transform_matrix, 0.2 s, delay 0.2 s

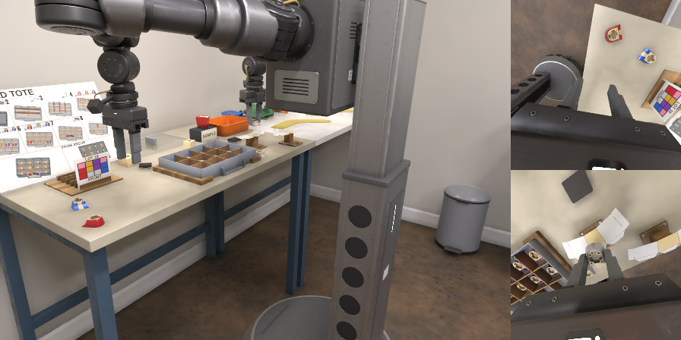R 459 -242 113, 1 -1 -100, -32 -95 0, 31. L 349 434 152, 0 0 -100, 100 -1 0, 46. Base. Camera -394 970 425, 54 -77 -33, -82 -57 1
right matrix: 0.948 -0.317 0.009 0.459 -0.317 -0.949 -0.006 -0.242 0.010 0.003 -1.000 0.113; gripper: 0.031
left matrix: 0.011 1.000 -0.001 0.349 1.000 -0.011 0.001 0.434 0.001 -0.001 -1.000 0.152; gripper: 0.046
base: 0.000 0.000 0.000

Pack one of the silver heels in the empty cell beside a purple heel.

right matrix: 0.982 -0.188 0.006 0.426 -0.188 -0.982 0.003 -0.140 0.005 -0.004 -1.000 0.113; gripper: 0.025
